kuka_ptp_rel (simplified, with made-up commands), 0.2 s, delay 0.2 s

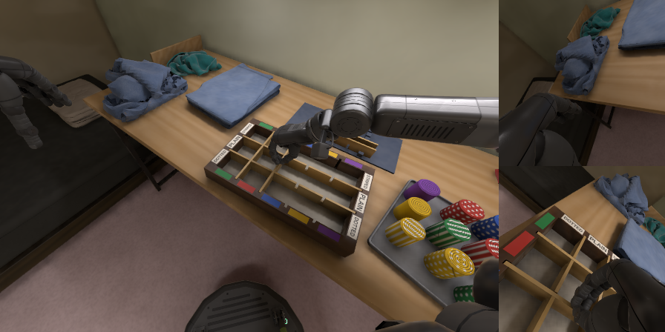R joints 122 61 -119 120 87 -41 13, 463 -183 59, -1 0 -100, 68 73 -1, 0, tips 16 46 121, 23 55 124, 6 57 124, -10 42 57, -22 41 52. L joints 99 61 -56 113 74 -97 46, 497 285 237, 0 0 -100, -100 0 0, 96, tips 15 12 123, 21 -106 124, 4 -106 125, -13 -107 122, -28 -104 102. Torso joints 183. Base. Head -11 43. Camera 154 -15 467, 59 -14 -79, -19 -98 3

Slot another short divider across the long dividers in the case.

R: PTP_REL {A1 -0.57, A2 -0.11, A3 -0.10, A4 -0.25, A5 -0.48, A6 0.42, A7 0.05}
R: SET_thumb({thumb_x 0.8, thumb_y 8.0, thumb_z -2.6})
R: SET_index({index_x -0.4, index_y -4.1, index_z -1.7})
R: SET_middle({middle_x -0.3, middle_y -3.0, middle_z -1.7})
R: SET_ring({ring_x 0.3, ring_y -0.6, ring_z 1.1})
R: SET_little({little_x 0.5, little_y -0.8, little_z 1.8})
L: PTP_REL {A1 0.03, A2 -0.12, A3 -0.04, A4 -0.13, A5 -0.05, A6 -0.03, A7 -0.03}
